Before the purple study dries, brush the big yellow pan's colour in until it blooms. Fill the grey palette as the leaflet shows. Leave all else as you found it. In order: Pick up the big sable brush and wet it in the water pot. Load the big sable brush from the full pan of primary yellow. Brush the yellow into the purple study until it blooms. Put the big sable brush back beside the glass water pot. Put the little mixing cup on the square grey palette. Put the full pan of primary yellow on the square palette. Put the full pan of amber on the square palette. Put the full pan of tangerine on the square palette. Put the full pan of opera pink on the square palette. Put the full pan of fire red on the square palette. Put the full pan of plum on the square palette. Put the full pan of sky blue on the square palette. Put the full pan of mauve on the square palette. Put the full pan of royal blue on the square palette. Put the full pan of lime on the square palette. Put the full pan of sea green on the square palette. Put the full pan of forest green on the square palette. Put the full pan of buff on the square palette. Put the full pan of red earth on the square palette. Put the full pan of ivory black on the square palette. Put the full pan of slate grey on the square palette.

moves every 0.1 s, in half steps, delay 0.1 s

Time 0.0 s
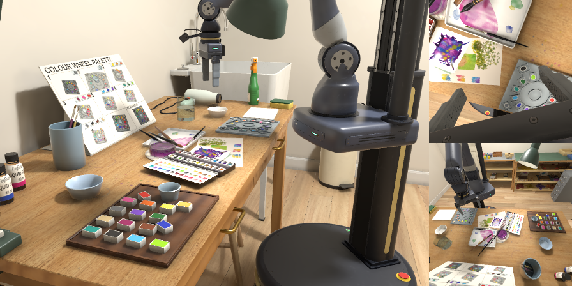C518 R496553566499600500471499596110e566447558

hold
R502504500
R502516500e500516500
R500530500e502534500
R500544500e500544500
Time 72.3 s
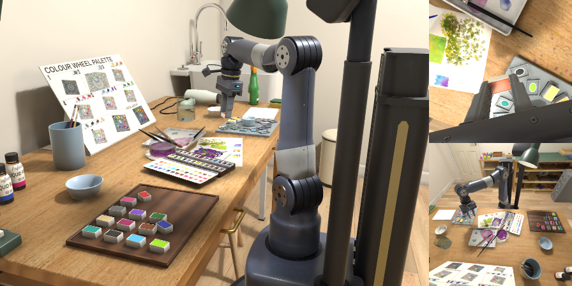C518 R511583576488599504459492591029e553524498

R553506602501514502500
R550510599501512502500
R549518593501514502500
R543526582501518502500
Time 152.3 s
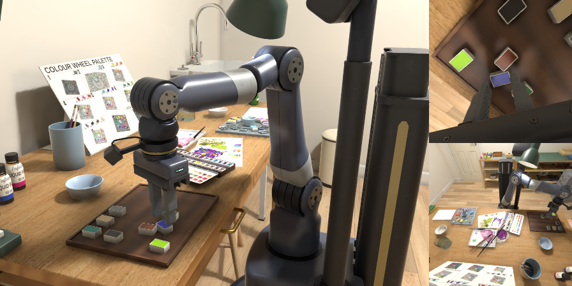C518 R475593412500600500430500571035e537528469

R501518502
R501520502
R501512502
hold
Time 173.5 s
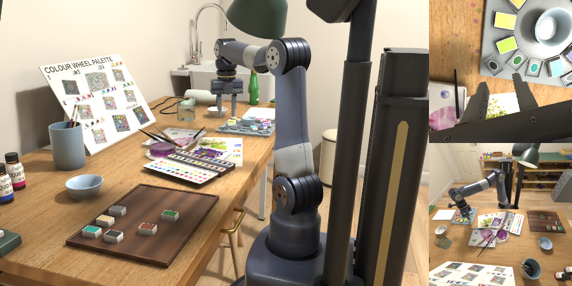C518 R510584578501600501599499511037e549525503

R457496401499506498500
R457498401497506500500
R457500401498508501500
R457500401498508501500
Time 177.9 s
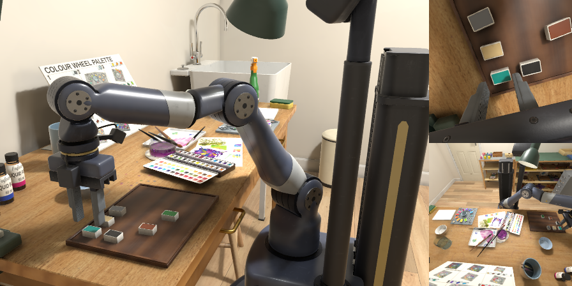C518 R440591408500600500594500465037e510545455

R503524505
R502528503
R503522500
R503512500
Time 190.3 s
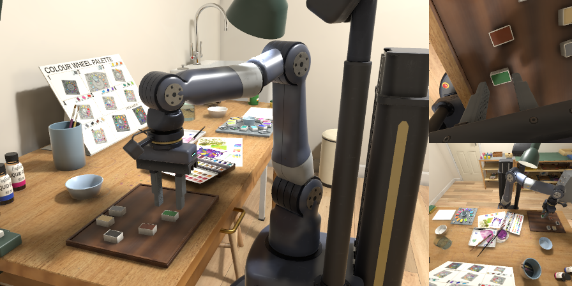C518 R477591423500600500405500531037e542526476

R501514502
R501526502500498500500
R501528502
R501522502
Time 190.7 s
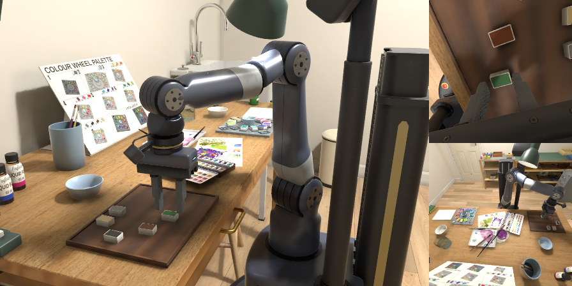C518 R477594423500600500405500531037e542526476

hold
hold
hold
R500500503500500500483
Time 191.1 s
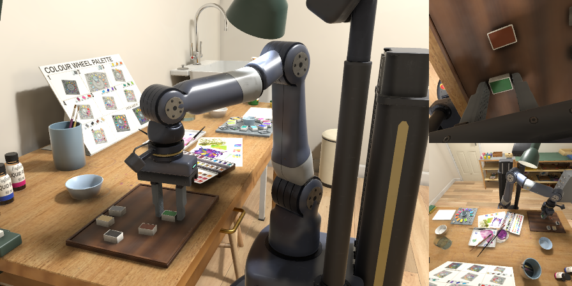C518 R477597423500600500405500531037e542526475

hold
hold
hold
hold
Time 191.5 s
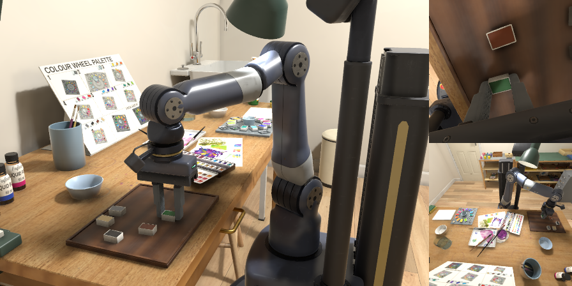C518 R477597423500600500405500531029e541526475

hold
R501488502498504501500
R501468502498508501500
R501456512501516502500
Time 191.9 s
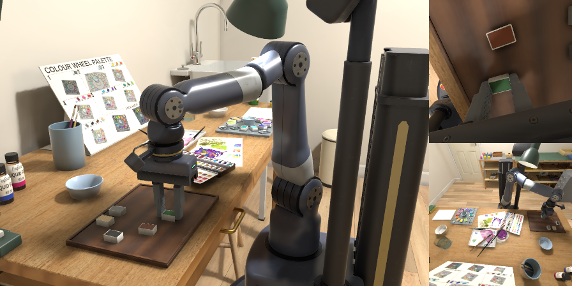C518 R477597423500600500405500532029e542526476

R501454529502528503500
R501456553502536503500
R501462578502536503500
R500474593502534503500
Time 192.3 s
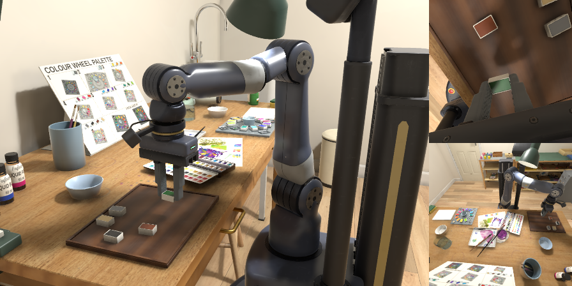C518 R477587429498600501413498549029e545525479

R502484604501532502500
R502492606501530502500
R502496611502530503500
R502498611502530503500
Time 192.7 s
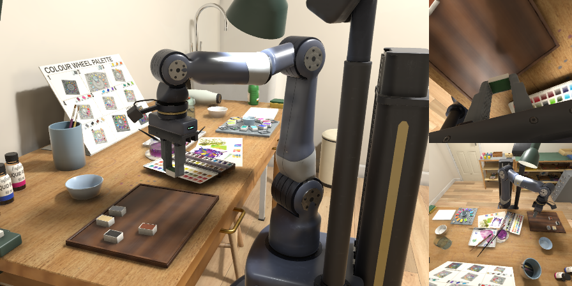C518 R476583451497600502428497569029e554524487

R502498611502532503500
R504500610502534503500
R507500610504534502500
R510500608504534502500
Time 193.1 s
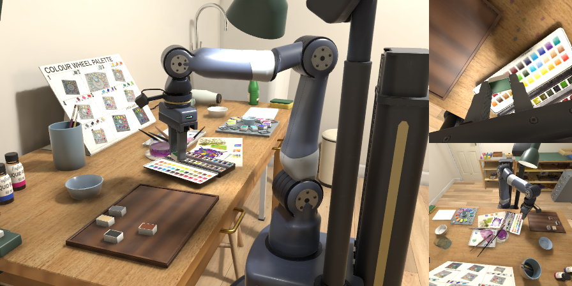C518 R477583475495600503446495584029e562524490

R513500608502536503500
R517500608502536503500
R522498607504534502500
R526500606504534502500
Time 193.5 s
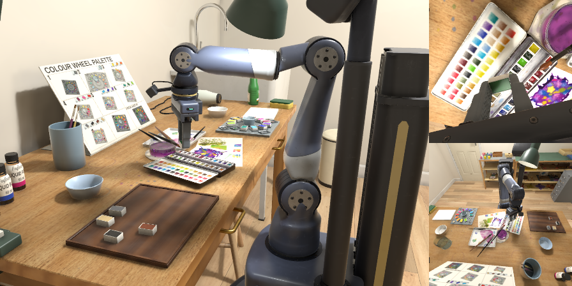C518 R479583498494600506471493595029e567524488

R532500607502536503500
R534500603502536503500
R538500603504534502500
R543500602504534502500
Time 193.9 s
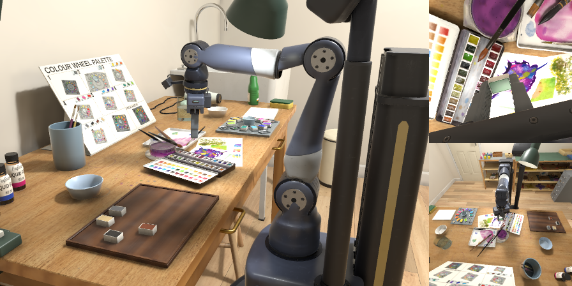C518 R486583521494600508497492600029e567524485

R544500601504536502500
R548500599504534502500
R552500595504534502500
R555500596502532503500
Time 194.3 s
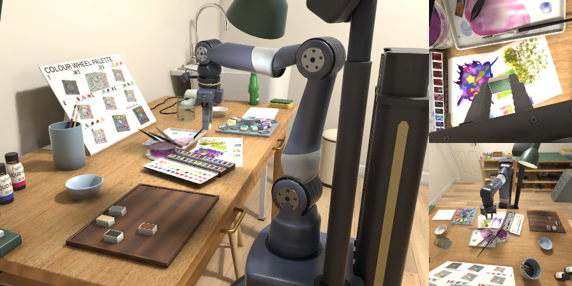C518 R496583543495599511523490597029e564524483

R556500597502530503500
R555502596503528500500
R554506594503528500500
R552514591503530500500
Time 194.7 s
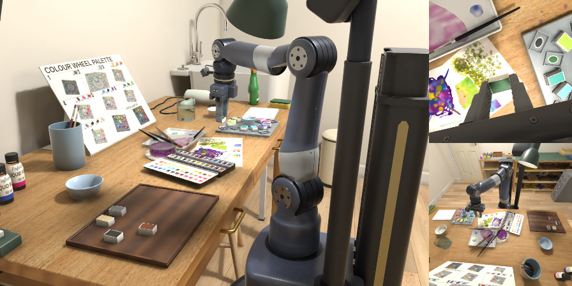C518 R508583563495599513545490589029e559524486

R551520586502534503500
R540526570502534503500
R527530549503532500500
R514526527503526500500
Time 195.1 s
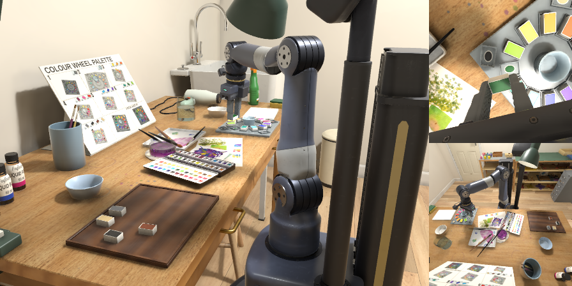C518 R518587581496599515566491575029e554524495

R506522513501518502500
R502514503501510502500
hold
hold
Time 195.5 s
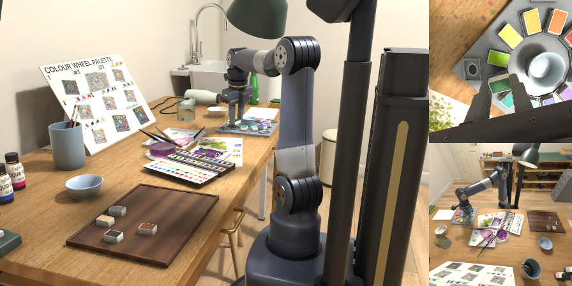C518 R520592585498599516576491564029e553524498

hold
hold
hold
hold
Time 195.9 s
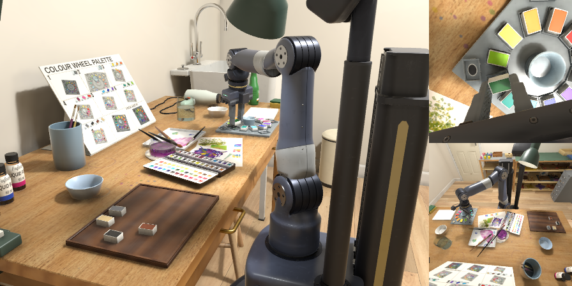C518 R520592585498599516576491564029e553524498

hold
hold
R500508500
R500514500
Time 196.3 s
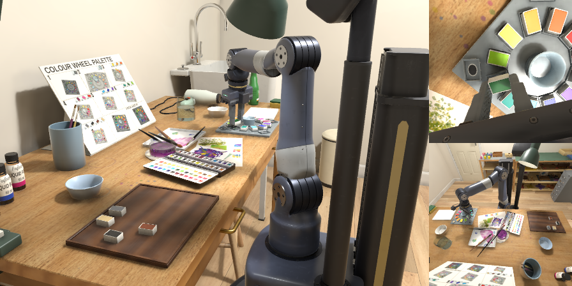C518 R520592585498599516576491564029e553524498

R500514500
R500510497499502498500
R499506496
R500504493497500500500
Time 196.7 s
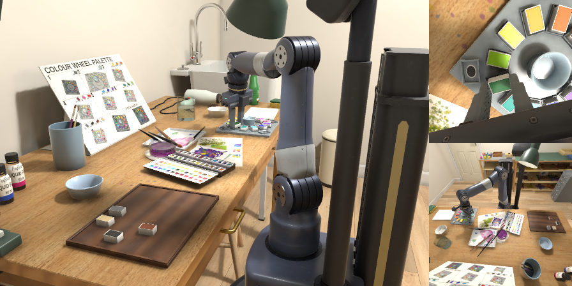C518 R520595585498599516576491564029e553524498

R499502496490500500500
R500502500482500498500
R500506500479500498500
R501508502484500499500
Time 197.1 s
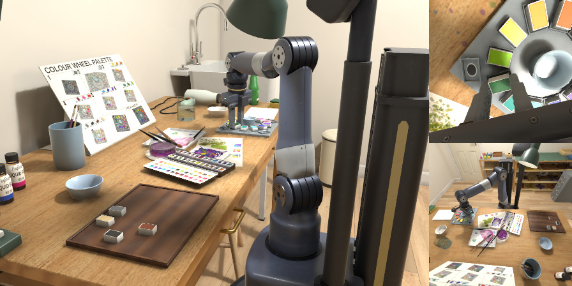C518 R520595584499600509576495564029e552525501

hold
R500500500497500500500
R500500500
hold
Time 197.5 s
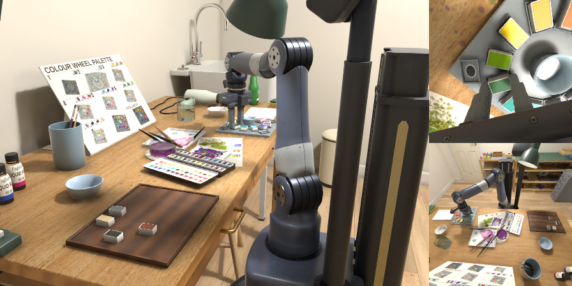C518 R520596584500600502576499565029e550526505

R500500500500500500510
R500500500500500500508
hold
hold
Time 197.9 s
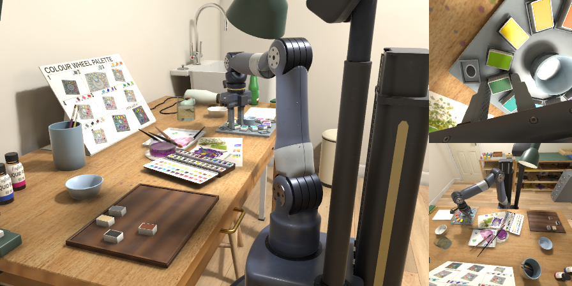C518 R520596584500600501576499565037e550526506

R500496500
R497472495500506500500
R491448484500512500500
R476446456500518500500
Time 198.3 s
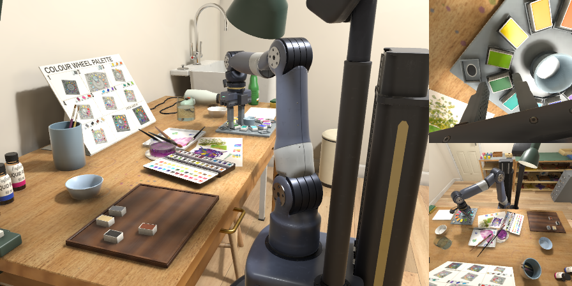C518 R520594584500600501577499563037e550525505

R458454427500522500500
R449468411500520500500
R446482406500516500500
R444492403500516500500
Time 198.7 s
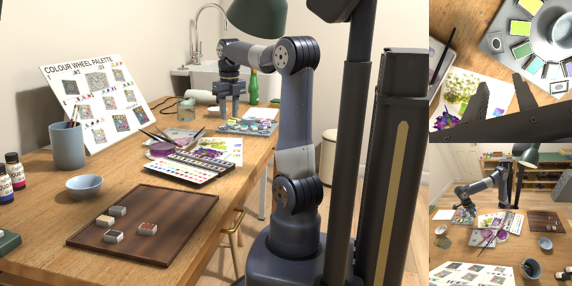C518 R512584570500600502586499552037e553524496

R445496404500516500500
R445498404498516501500
R446500403498516501500
R447502400498518501500
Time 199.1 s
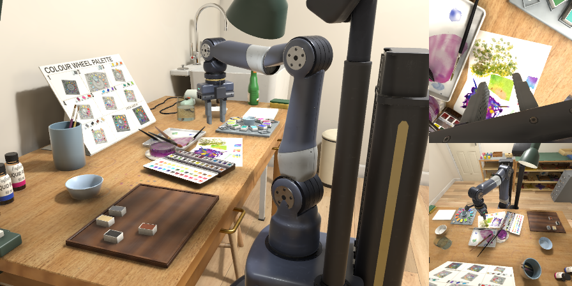C518 R500583549501600502591499541037e558524487

R448500402498518501500
R448500399497518500500
R450500401498518501500
R451502400498518501500
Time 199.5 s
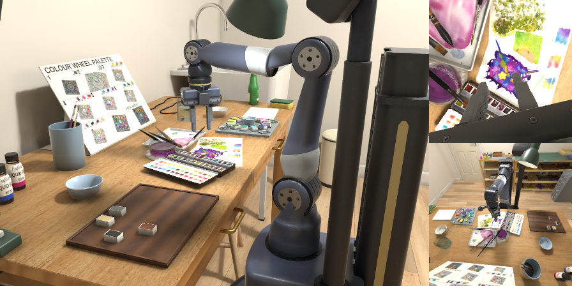C518 R489583527501600502596499528037e562524486

R451502400498518501500
R453500399498518501500
R453500399498516501500
R455500397498516501500
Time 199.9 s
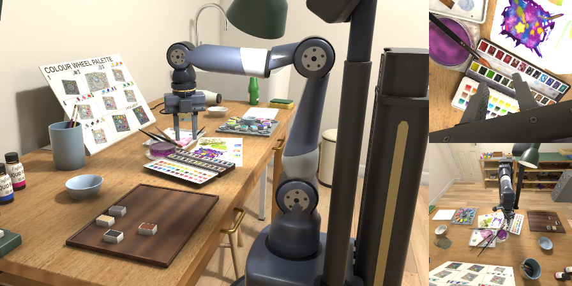C518 R478583505500600502599499515037e561524488

R455502395498518501500
R456502396498518501500
R456500396498516501500
R456500396500516500500
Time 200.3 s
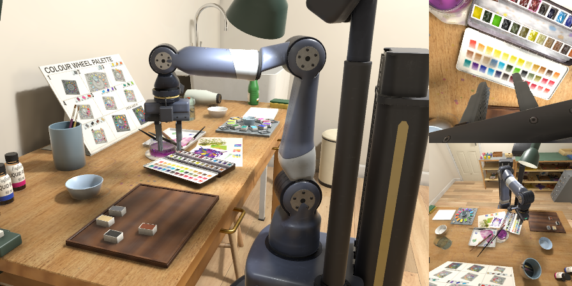C518 R469583482500600501600500502037e553524488

R458500395499518498500
R457502394498518501500
R456502396498518501500
R456502396498516501500
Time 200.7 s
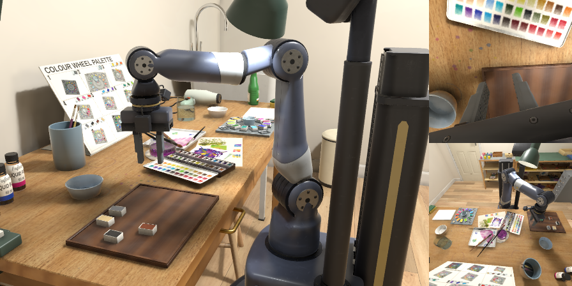C518 R460583459500600501599500489037e541525483

R456504396498514501500
R459506397498514501500
R460512398498514501500
R461520407498516501500
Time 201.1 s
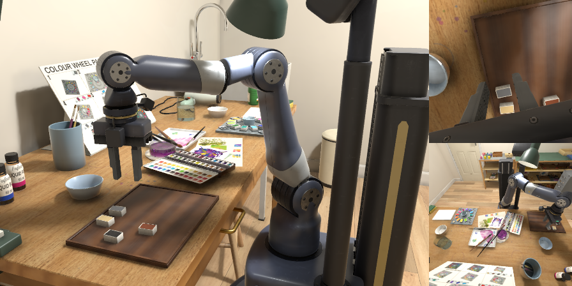C518 R451583437500600501597500477037e527530473

R467526423498518501500
R479530449498518501500
R492530474498516501500
R499518491
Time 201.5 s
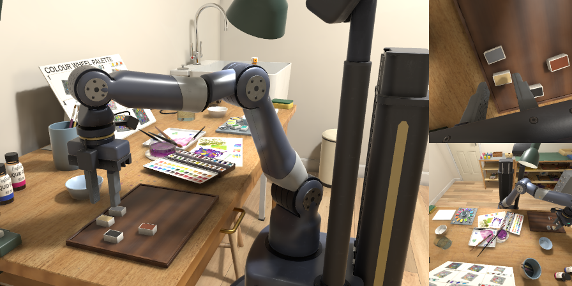C518 R445589420500600501594500465037e517537463

hold
hold
hold
hold
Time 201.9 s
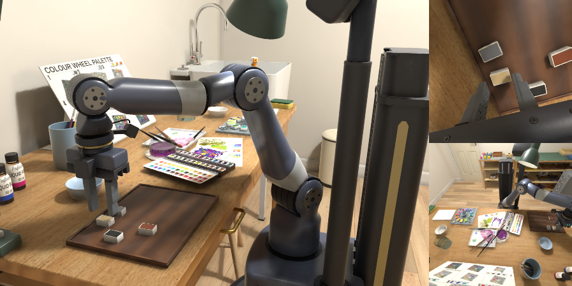C518 R444591418500600500592500462037e516538463

hold
R502498503
hold
hold
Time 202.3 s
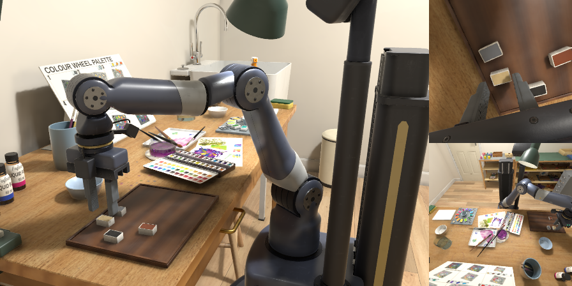C518 R444591418500600500592500462037e516538463

R501498502
hold
R501500502
R500512500
